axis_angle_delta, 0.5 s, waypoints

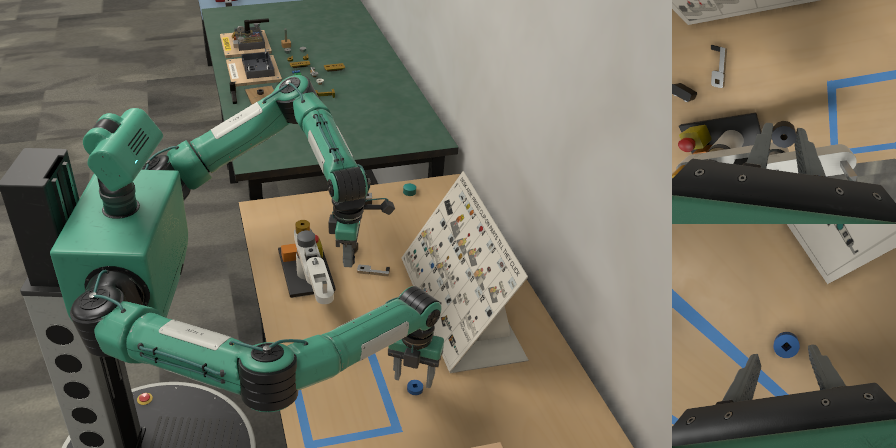R 705 -180 42, 0 1 -100, 96 -27 0, 60. L 552 74 171, 1 1 -100, -8 -100 -1, 28. Base. Camera 607 -1343 1325, -5 80 -60, 100 5 -1

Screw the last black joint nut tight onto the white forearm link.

right position: 0.0 0.0 0.0
left position: -6.0 0.5 2.0; rotation: 0.01 0.00 1.00 37.3; gripper: 1.8
base: 0.0 0.0 0.0
